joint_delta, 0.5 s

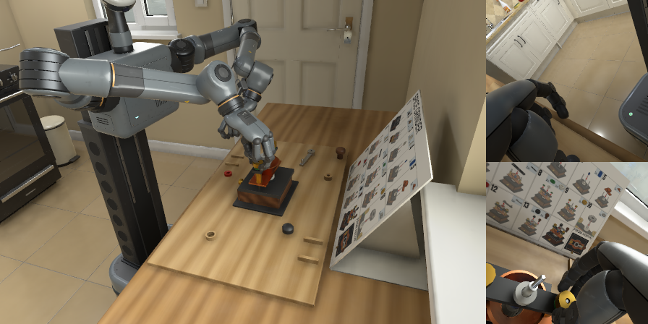R joints 111 68 -105 118 70 -64 89, 608 -129 151, -1 0 -100, 99 -17 -1, 20, tips 17 30 124, 25 66 125, 6 67 125, -13 40 66. L joints 65 86 -63 136 123 -59 -54, 379 120 51, 0 1 -100, 33 94 1, 30, tips 17 -15 108, 27 -78 109, 6 -44 74, -13 -40 66. Torso joints 584. Base. Camera 1003 -778 610, -48 71 -52, 85 53 -7

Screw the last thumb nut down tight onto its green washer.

R524392500426581310776482t502528489i499485495m500485494r500500495 L502498500500499500504501t500501500i500500500m500500500r500500500 B500500500
